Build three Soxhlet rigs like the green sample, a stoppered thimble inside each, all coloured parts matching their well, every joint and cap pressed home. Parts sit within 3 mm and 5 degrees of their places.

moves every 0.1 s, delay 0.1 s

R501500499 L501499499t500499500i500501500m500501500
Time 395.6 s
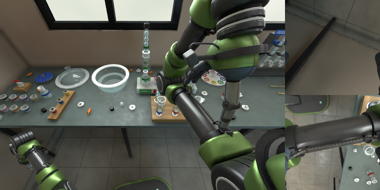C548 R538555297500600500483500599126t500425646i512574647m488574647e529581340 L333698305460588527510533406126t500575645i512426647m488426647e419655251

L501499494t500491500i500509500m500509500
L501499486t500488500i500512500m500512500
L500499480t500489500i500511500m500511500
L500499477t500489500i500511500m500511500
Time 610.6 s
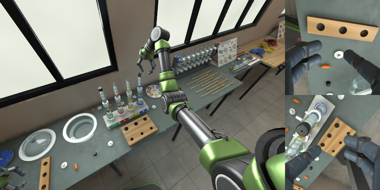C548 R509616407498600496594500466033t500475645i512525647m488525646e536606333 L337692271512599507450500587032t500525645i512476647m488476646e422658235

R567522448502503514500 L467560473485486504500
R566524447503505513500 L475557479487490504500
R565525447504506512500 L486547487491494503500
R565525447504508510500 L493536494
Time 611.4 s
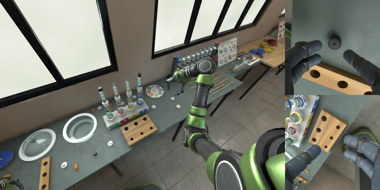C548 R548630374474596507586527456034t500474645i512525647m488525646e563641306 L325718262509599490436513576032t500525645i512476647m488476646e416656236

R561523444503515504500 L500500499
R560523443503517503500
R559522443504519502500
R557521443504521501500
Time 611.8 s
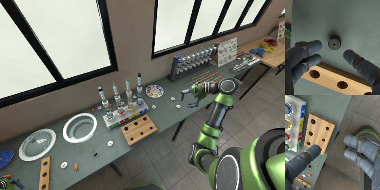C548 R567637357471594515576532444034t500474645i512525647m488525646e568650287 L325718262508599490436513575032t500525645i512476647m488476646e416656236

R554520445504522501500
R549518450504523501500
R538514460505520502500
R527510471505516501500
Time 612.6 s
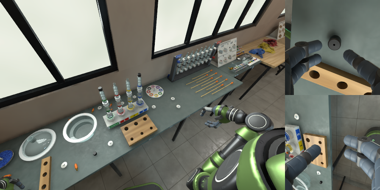C548 R589645335477592533552540424034t500474645i512525647m488525646e563658261 L325718263508599490436513575032t500525645i512476647m488476646e416656237

hold
hold
hold
R500500499
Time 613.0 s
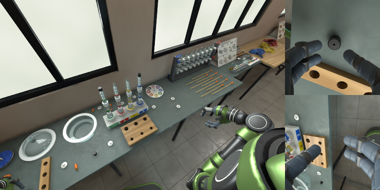C548 R589645335477592533551540424034t500474645i512525647m488525646e562658261 L325718263508599490436513575032t500525645i512476647m488476646e416656237

L500500500
hold
R500500499
R500500499
hold
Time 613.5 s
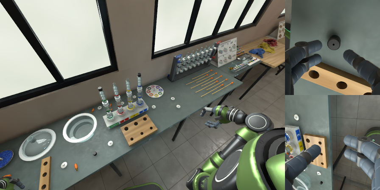C548 R589646335477592533551540424034t500474645i512525647m488525646e562658261 L325718263508599490436513575032t500525645i512476647m488476646e416656237

hold
L500510499500501500500
L499519499
L499526499
L499525499
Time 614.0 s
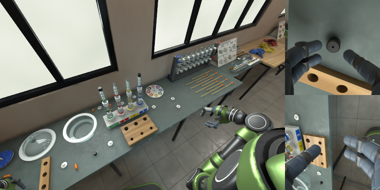C548 R589646335477592533551540424034t500474645i512525647m488525646e562658261 L325722263508599490436513576032t500525645i512476647m488476646e415656237

L500518499
L501510499
hold
hold
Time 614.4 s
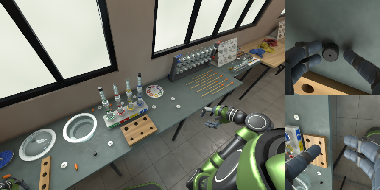C548 R589646335477592533551540424034t500474645i512525647m488525646e562658261 L325727263508599490436513576032t500525645i512476647m488476646e414656237

hold
Lt500496500i500505500m500504500
hold
Lt500495500i500505500m500504500
Lt500495500i500506500m500504500
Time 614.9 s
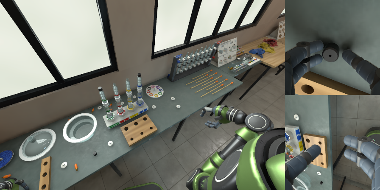C548 R589646335477592533551540424034t500474645i512525647m488525646e562658261 L325727263508599490436513576026t500523645i512479647m488479646e414656237

Lt500496500i500505500m500504500
Lt500496500i500506500m500504500
Lt500501500i500501499m500504500
Lt500493498i500506498m500504499
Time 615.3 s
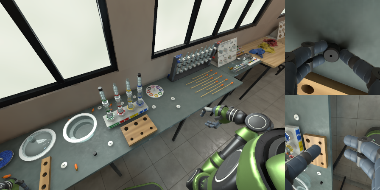C548 R589646335477592533551540424034t500474645i512525647m488525646e562658261 L325727263508599490436513576018t500519646i512484647m488482647e414656237

Lt500480490i500516493m500514494
Lt500468482i500525488m500523489
L500497499t500467480i500527486m500526487
L500487499t500469482i500528486
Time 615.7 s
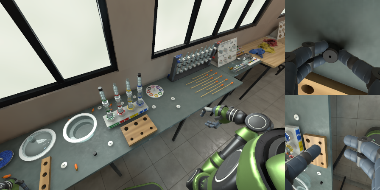C548 R589646335477592533551540424034t500474645i512525647m488525646e562658261 L325727263508599490436513576014t500515643i512485646m488484646e414656237

L501472501500501499500t500470483m500527487
L505453508500504497500
L512439517499508495500
L520433529499512493500
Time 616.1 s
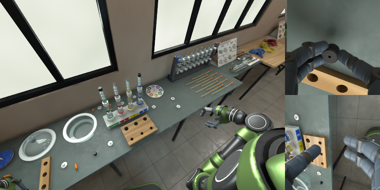C548 R589646335477592533551540424034t500474645i512525647m488525646e562658261 L325718264510599490438514577013t500515643i512485646m488484646e415656237

L529434540499514493500
L535438548499516493500
L540442553499517493500
L542445556499517494500
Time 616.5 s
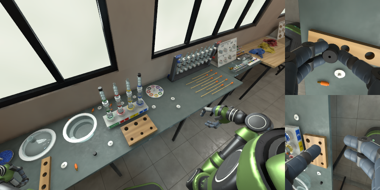C548 R589646335477592533551540424034t500474645i512525647m488525646e562658261 L334698276514598487452519585013t500515643i512485646m488484646e415655240

L544448557499518495500
L546451559500518496500
L547453559501518497500
L548454559502518497500
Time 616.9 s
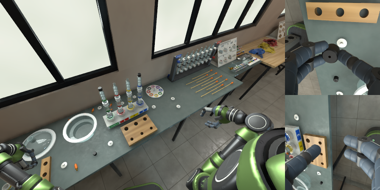C548 R589646335477592533551540424034t500474645i512525647m488525646e562658261 L348682294516597482470522593013t500515643i512485646m488484646e414655246

L549454559502518498500t500471484m500527486
L550455558503518499500
L550455558504517500500
L551455557505517500500
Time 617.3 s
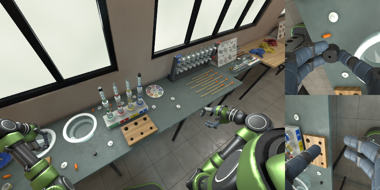C548 R589646335477592533551540424034t500474645i512525647m488525646e562658260 L363668312513597481489520597013t500515643i512485646m488484646e414653254

L551455557505516501500
L552455556506516501500
L552456555507515502500
L553455554507515502500
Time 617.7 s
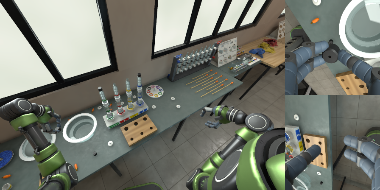C548 R589646335477592533551540424034t500474645i512525647m488525646e562658260 L379654331509598485506515599013t500515643i512485646m488484646e414649265

L553455554508514502500
L554455553508514501500
L555455552507513501500
L556455551506513501500
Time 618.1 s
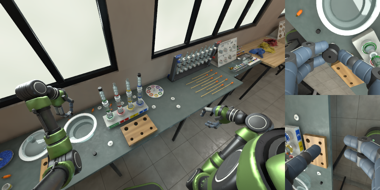C548 R589646335477592533551540424034t500474645i512525647m488525646e562658260 L396640348505600492522507597013t500515643i512485646m488484646e417643278

L556454550506513501500
L557455549505513501500
L558455548504513502500
L559456548503513502500
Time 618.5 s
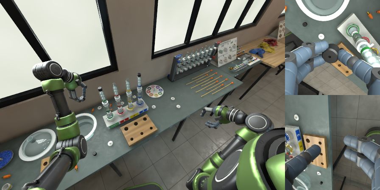C548 R589646335477592533551540424034t500474645i512525647m488525646e562658260 L414626364502600497535502593013t500515643i512485646m488484646e422635292

L560457548502513502500t500472485m500528486
L562460548502512502500
L563464547501511503500
L561474545500510503500
